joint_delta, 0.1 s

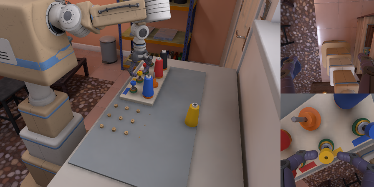R joints -37 106 22 128 -70 0 -11, 249 -447 937, 0 0 -100, -84 55 0, 35, tips 0 -26 130, 0 26 130. L joints 120 3 -121 74 -70 36 -111, 454 134 1057, 0 0 -100, 0 -100 0, 126, tips 0 75 146, 0 -74 147. Torso joints 547. Base. Camera -581 -748 1480, 75 27 -60, 34 -94 0

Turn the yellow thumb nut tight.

R513504482502510498226499t500500500i500500500 B500500500
